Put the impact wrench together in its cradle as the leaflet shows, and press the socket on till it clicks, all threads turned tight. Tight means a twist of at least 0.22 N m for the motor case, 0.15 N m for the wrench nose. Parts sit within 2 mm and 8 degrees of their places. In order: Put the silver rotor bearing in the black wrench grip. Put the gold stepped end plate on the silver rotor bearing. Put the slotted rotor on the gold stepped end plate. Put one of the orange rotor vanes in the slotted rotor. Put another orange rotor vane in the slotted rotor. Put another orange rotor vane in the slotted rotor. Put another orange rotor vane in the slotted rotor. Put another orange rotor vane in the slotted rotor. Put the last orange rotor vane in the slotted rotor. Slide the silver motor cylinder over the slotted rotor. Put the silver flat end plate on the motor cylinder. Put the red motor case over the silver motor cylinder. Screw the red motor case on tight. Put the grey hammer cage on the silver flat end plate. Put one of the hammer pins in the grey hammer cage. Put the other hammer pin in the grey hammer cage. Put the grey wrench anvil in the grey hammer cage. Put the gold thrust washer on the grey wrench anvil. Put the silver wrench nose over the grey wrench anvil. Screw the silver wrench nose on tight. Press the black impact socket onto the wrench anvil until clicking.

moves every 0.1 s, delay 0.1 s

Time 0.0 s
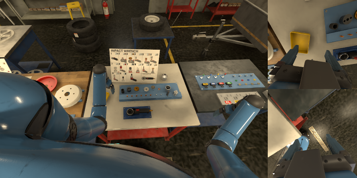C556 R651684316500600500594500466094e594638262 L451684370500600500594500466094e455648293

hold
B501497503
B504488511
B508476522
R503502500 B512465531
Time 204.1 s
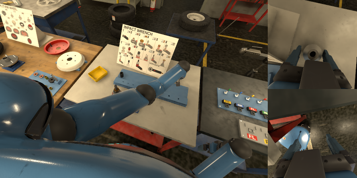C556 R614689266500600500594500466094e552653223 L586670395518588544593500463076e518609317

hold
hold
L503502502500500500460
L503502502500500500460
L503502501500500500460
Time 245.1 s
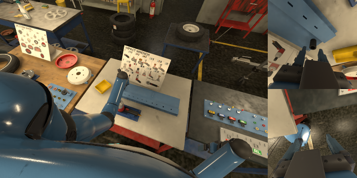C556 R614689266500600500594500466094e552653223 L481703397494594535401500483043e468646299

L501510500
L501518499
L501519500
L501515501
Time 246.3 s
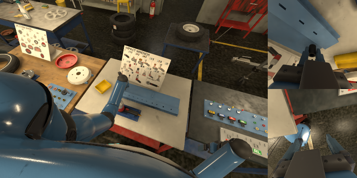C556 R614689266500600500594500466094e552653223 L481711397495594535401500484026e468646299

hold
hold
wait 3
L501486493
L500469484
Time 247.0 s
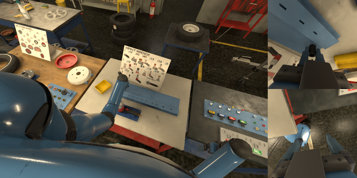C556 R614689266500600500594500466094e552653223 L481710396495594534401500484026e468646300

L499456473
L499450463
L499451453500500501500
L499455446
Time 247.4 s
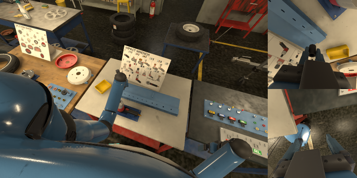C556 R614689266500600500594500466094e552653223 L480690383495594535401501484026e466650288

L498457443
L498460444
L498468450
L499478458
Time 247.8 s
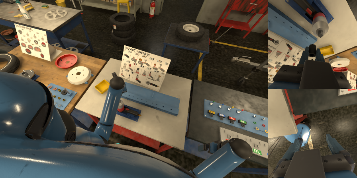C556 R614689266500600500594500466094e552653223 L478671358494593535401500484026e462653272

L500491470
L501502481
L501506491
L502506497
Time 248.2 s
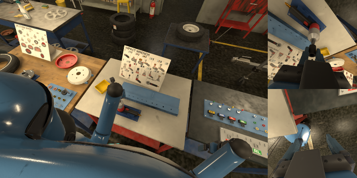C556 R614689266500600500594500466094e552653223 L478669346494594535401500484026e458653261

L502505500
hold
L501502501
hold
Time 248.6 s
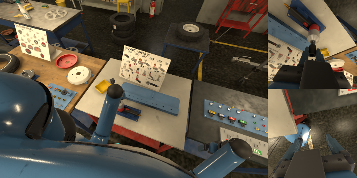C556 R614689266500600500594500466094e552653223 L478670346494594535401500484026e458653260

L502501500
hold
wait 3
L502502500
L502503500
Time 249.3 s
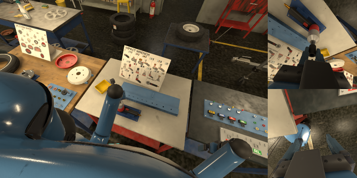C556 R614689266500600500594500466094e552653223 L478670346494594535401500484026e458653260

L502504500
L502504501
L502505501
L501504501
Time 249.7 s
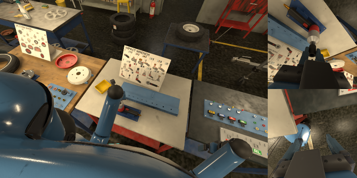C556 R614689266500600500594500466094e552653223 L478672345494594535401500484026e457653259

hold
hold
hold
L502504500
L502507500
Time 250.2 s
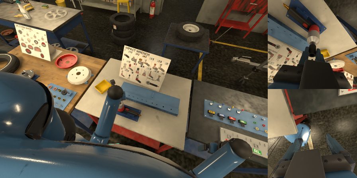C556 R614689266500600500594500466094e552653223 L478672346494594535401500484026e457653259

L502508500
L502509500
L501508500
L502509500
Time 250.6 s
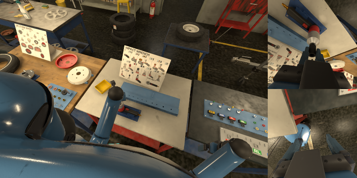C556 R614689266500600500594500466094e552653223 L478674346494593536401500484026e457653258

L502510500
L501510501
L501508501
L502508500
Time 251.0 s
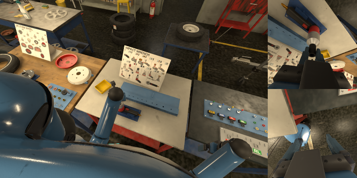C556 R614689266500600500594500466094e552653223 L478675346494593536401500484026e456653258

hold
hold
L501504500
L501501500
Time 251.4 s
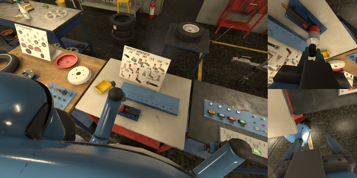C556 R614689266500600500594500466094e552653223 L478675346494593536401500484026e456653257

L502499501
L502498501
hold
hold
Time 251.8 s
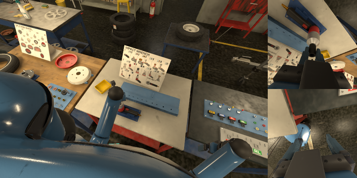C556 R614689266500600500594500466094e552653223 L478675345494594534401500484026e457653258

hold
hold
L502501500
L502502500500500500517
hold
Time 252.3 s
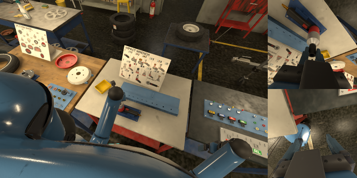C556 R614689266500600500594500466094e552653223 L478675345494594534401500484026e457653258

hold
hold
hold
hold
L500485501502494500500
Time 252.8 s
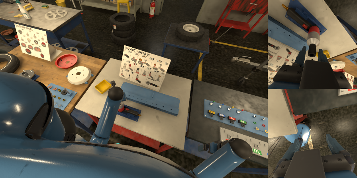C556 R614689266500600500594500466094e552653223 L478675345494594535401500484043e456653258

L496470502503487500500
L485472507504484501500
L472481512504483502500
L460489516503480502500
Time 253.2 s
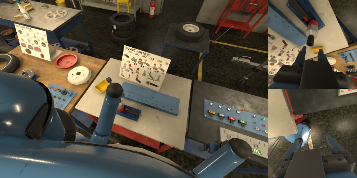C556 R614689266500600500594500466094e552653223 L472665347487592538406501465043e458653262

L454494518503479502500
L458497516503482502500
L466498513503485502500
L481499508502491502500
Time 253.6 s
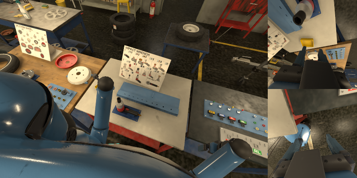C556 R614689266500600500594500466094e553653223 L452661355473589536421502438043e460653268

hold
hold
hold
hold
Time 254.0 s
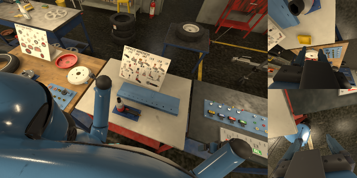C556 R614689266500600500594500466094e552653223 L450661355472589536423501436043e460653269

hold
hold
hold
hold
hold
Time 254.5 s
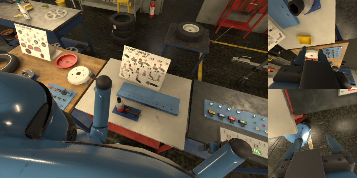C556 R614689266500600500594500466094e553653223 L450661355472589536423501436043e460653269

hold
hold
hold
hold
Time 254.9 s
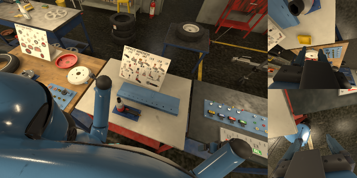C556 R614689266500600500594500466094e552653223 L450661355472589536423501436043e460653269

hold
hold
hold
hold
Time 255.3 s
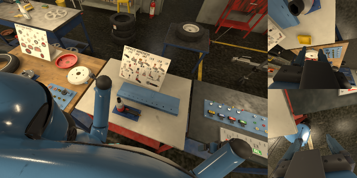C556 R614689266500600500594500466094e552653223 L450661355472589536423501436043e460653269

done
